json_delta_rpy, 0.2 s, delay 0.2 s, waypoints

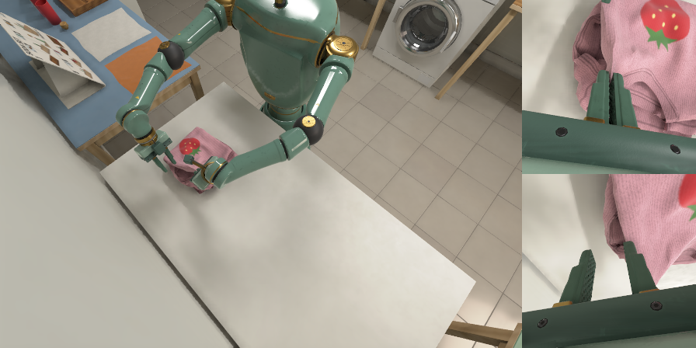R 697 -80 125, 10 38 -92, -99 3 -10, 33. L 656 32 126, 1 -66 -75, -100 0 -1, 3. Base. Camera 829 454 948, -33 -26 -91, -58 81 -2

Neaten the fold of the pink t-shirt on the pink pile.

{"right": {"position": {"x": 0.0, "y": -0.5, "z": 0.6}}, "left": {"position": {"x": -7.6, "y": -0.3, "z": 6.1}, "rotation": {"roll": -0.8, "pitch": 0.8, "yaw": -0.5}, "grip": 0.00}}
